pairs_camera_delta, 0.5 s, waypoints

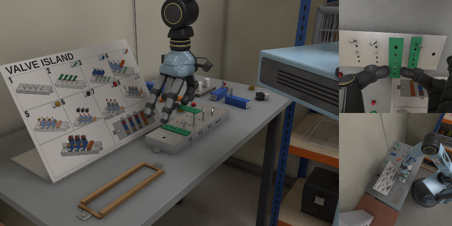R 32 -21 1011, 1 92 38, -60 31 -73, 20, tips 0 -24 158, 30 115 164, 0 19 160, -30 115 164. Base. Camera 460, -1 -92 -39

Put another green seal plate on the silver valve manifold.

position x=+0 y=+5 z=+1 rotation rx=-0.5 ry=-0.2 rz=+0.4 grip=-15 thumb thumb_x=+0 thumb_y=+2 thumb_z=-1 index index_x=+0 index_y=+0 index_z=+0 middle middle_x=+0 middle_y=-3 middle_z=-1 ring ring_x=+0 ring_y=+0 ring_z=+0 | base forward=+0 left=+0 turn_left=+0.0
